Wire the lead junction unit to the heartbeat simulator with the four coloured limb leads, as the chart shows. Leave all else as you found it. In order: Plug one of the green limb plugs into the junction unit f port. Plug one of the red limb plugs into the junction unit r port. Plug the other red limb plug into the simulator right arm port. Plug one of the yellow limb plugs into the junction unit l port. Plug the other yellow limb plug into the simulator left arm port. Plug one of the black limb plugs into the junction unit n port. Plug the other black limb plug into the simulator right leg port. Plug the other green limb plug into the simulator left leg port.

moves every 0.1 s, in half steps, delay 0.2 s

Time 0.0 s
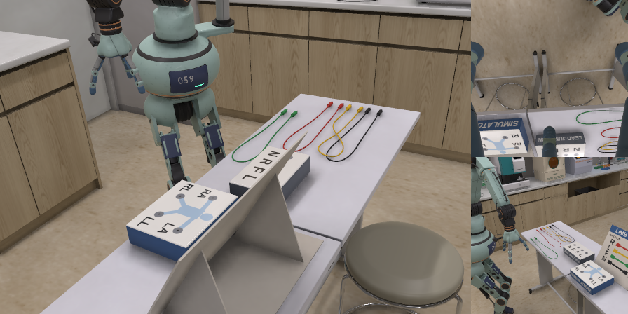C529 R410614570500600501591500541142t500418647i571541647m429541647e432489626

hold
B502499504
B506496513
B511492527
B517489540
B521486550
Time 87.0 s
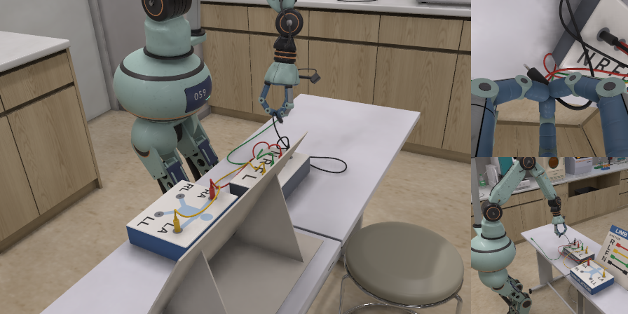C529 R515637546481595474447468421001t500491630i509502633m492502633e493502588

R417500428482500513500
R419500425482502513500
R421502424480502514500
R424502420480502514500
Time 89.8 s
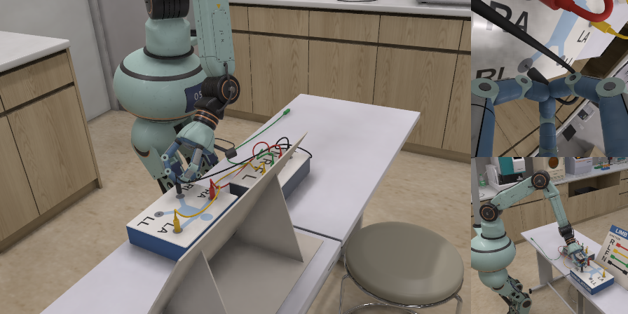C529 R456645483456565438461424449001t500491630i509502633m492502633e476524554

R501512502
R503516501
R503520501
R501520502
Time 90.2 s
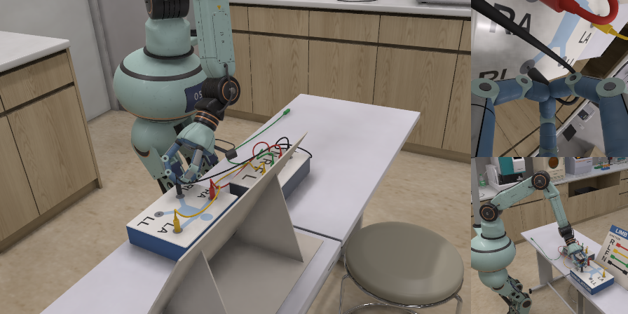C529 R456646483456564438461424449001t500491630i509502633m492502633e476525554

R500522500
Rt500502499
hold
hold
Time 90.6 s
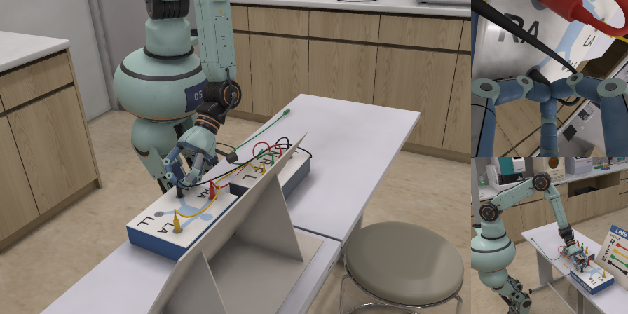C529 R456648483455564437461423449001t500492629i509504633m492504633e477527553

R498502501t500501500i489495493m510495493
R497494499t500496501i496499496m503499496
R500488500t500491502i504504498m495504498
R502484504t500490502i507506499m493506499
R508476512t500493502i507507501m492507501
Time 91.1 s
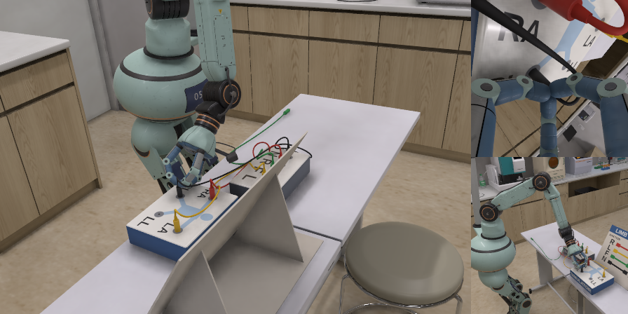C529 R456648483456565438461424448001t500492630i509503633m492503633e477526554

R516470521i505504501m495503501
R528460538508504503500i502501501
R538454555515506504500
R542464562523506503500
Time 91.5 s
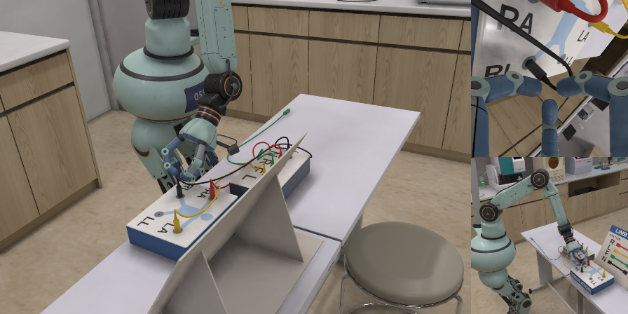C529 R458643486456565438461424449019t500482632i515509633m485509632e478522557

R542478567533506500500
R537490562536506497500
R534494559538506496500
R534498559538506496500
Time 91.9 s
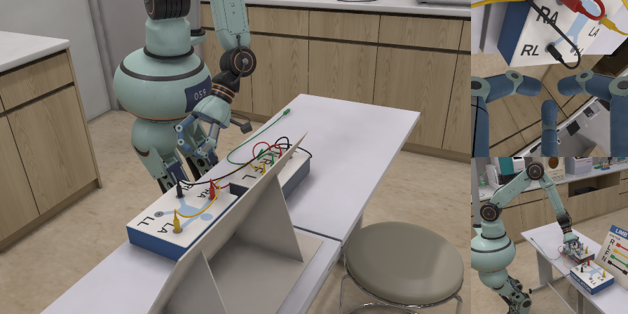C529 R466635500452573451460432438020t500482633i516509633m484509632e481512566

R535498561538508496500
R534498559538508496500
R534500559537506494500
R535500561539506493500
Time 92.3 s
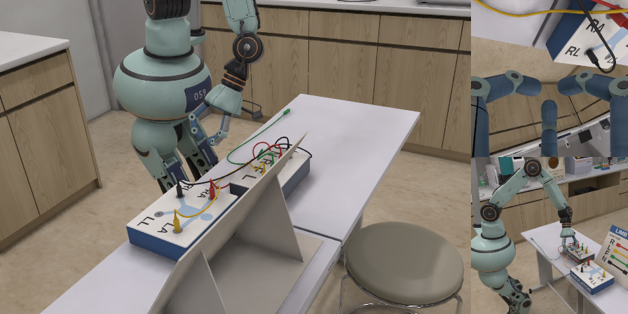C529 R473634514452584475456452424020t500482633i516509633m484509632e482508570

R536500565539506493500
R539502570536506492500
R541504576537506490500
R543506579535506486500
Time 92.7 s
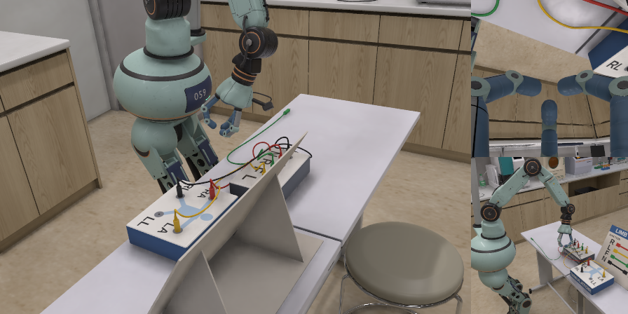C529 R481634528455589500451476416020t500482633i516509633m484509632e484508572

R547508584532506483500
R549510588527506483500
R548510590525506482500
R548512590520506477500
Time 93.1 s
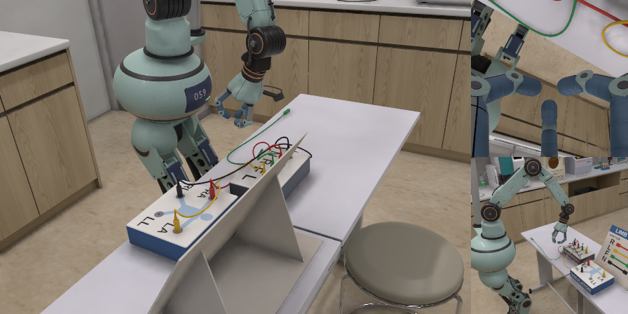C529 R490635546463590524447501415020t500482633i516509633m484509632e486508573

R548516590515506475500
R548518590510506473500
R547518588507506473500
R547518588507506473500
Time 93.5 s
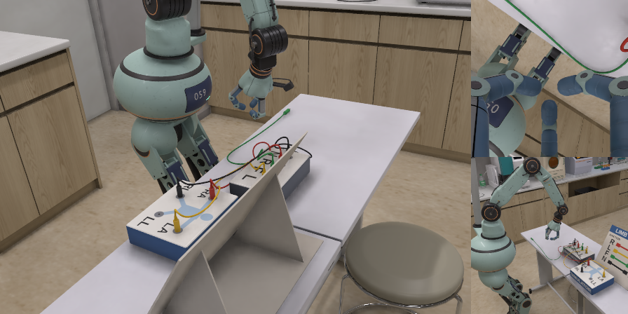C529 R501638567478590539446522419020t500482633i516509633m484509632e489506577

R547518588505506473500
R548520590505508472500
R548520590505508472500
R548520590505506472500
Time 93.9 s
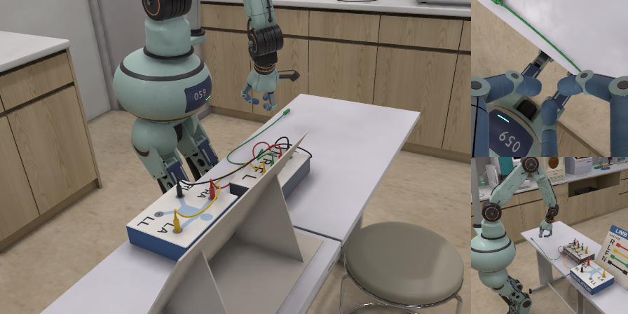C529 R512642587497590543448535422020t500482633i516509633m484509632e492505583

R546522587505506472500
R543536584504506474500
R537550576503506479500
R524558553502504486500
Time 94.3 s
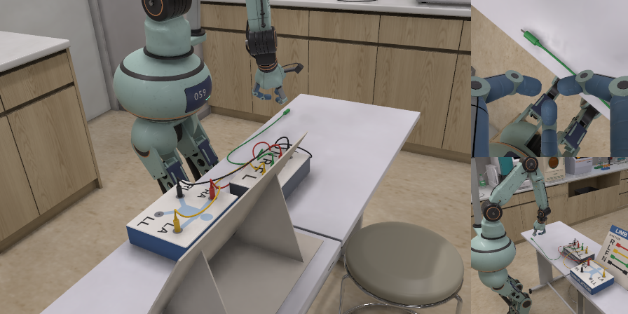C529 R523646607517587546453548426020t500482633i516509633m484509632e499506589

R512556532
R505534515
R500512504
hold
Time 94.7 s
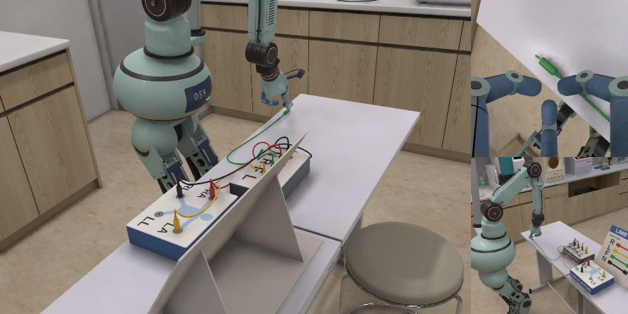C529 R529658619527584547456554428020t500482633i516509633m484509632e510518591

hold
R507520510
R513536518501502497500
R512538517
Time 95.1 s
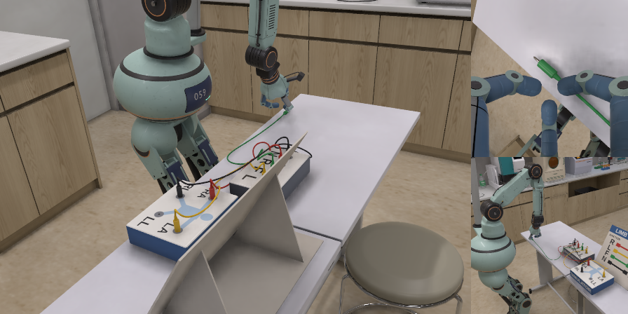C529 R529659620528584547457554428020t500482633i516509633m484509632e511520590

R504530509
R500522504
R501514502t500505500i495498500m504498500
R500508500
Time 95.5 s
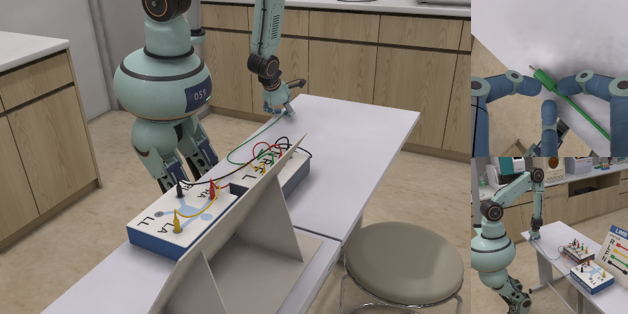C529 R531667623529584547457555429020t500482633i516509633m484509632e517527591

R500506500t500505500i495498500
R500510500t500500499i495498500m504498501
Ri495497500m504498501
R500510500t500499500i500500499m504499500
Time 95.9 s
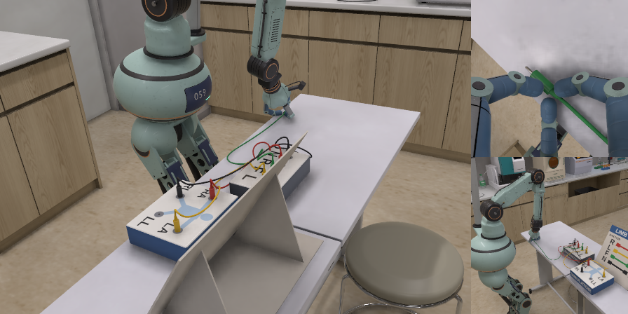C529 R531668623529583547457555429013t500484633i512507633m487507632e517529591

Rm505499500
R501502502m505499500
R501496502t500501500i497500499m503501499
R500490500t500503498i494498497m504499496
